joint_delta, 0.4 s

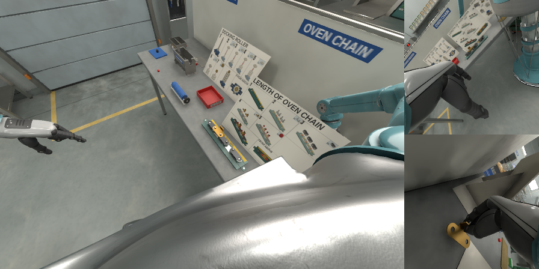R joints 70 81 -125 64 101 -74 139, 133 -651 55, -7 23 -97, -96 -30 0, 0, tips 15 38 124, 24 51 125, 6 53 125. L joints 50 48 -31 82 93 -94 -67, 468 307 243, 0 0 -100, -3 100 0, 59, tips 15 4 124, 15 -97 125, 6 -44 74. Torso joints 420. Base. Camera 98 -28 642, 49 -21 -85, -40 -92 0

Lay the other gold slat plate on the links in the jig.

R637548587610312329459501t502516494i497491496m500494497 L500500500499500500500501t500500500i500501500m500500500 B500500500
